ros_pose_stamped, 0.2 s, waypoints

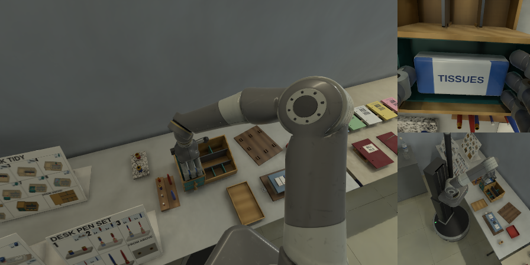R 271 478 126, 2 -2 -100, -53 -85 1, 116, tips 0 -74 176, 30 66 178, 0 66 178, -30 65 179. Base. Head 38 53. Camera -1 203 875, 47 37 -80, 61 -79 0
pose: {position: {x: 0.2715, y: 0.4775, z: 0.1262}, orientation: {x: 0.962, y: -0.274, z: 0.010, w: 0.009}}
gripper: {position: 0.1159}
thumb: {thumb_x: 0.0000, thumb_y: -0.0735, thumb_z: 0.1761}
index: {index_x: 0.0303, index_y: 0.0655, index_z: 0.1775}
middle: {middle_x: 0.0000, middle_y: 0.0657, middle_z: 0.1781}
ring: {ring_x: -0.0303, ring_y: 0.0654, ring_z: 0.1786}
base: {forward: 0.0000, left: 0.0000, turn_left: 0.000}
head: {pan: 0.662, tilt: 0.926}

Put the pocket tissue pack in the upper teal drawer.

pose: {position: {x: 0.2710, y: 0.4766, z: 0.1261}, orientation: {x: 0.962, y: -0.272, z: 0.011, w: 0.008}}
gripper: {position: 0.1174}
thumb: {thumb_x: 0.0000, thumb_y: -0.0745, thumb_z: 0.1761}
index: {index_x: 0.0303, index_y: 0.0662, index_z: 0.1774}
middle: {middle_x: 0.0000, middle_y: 0.0677, middle_z: 0.1781}
ring: {ring_x: -0.0303, ring_y: 0.0674, ring_z: 0.1786}
base: {forward: 0.0001, left: 0.0000, turn_left: 0.000}
head: {pan: 0.664, tilt: 0.926}
